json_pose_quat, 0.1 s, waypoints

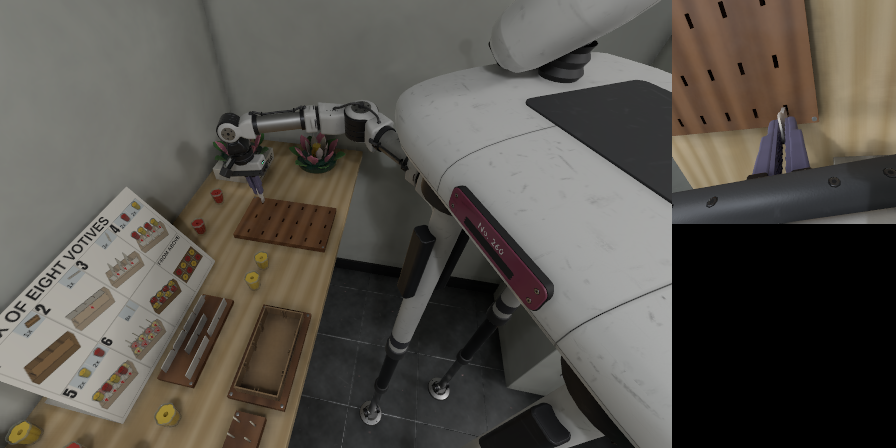R 673 418 75, -9 -15 -98, 46 87 -18, 6. Base. Camera -153 407 768, 65 -20 -74, -30 -95 0
{"arm": {"position": [0.673, 0.418, 0.075], "rotation": [0.024, -0.240, -0.967, 0.086], "gripper": 0.006}, "base": [0.000, 0.000, 0.000]}

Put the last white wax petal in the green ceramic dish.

{"arm": {"position": [0.719, 0.362, 0.135], "rotation": [0.010, -0.105, -0.991, 0.081], "gripper": 0.000}}
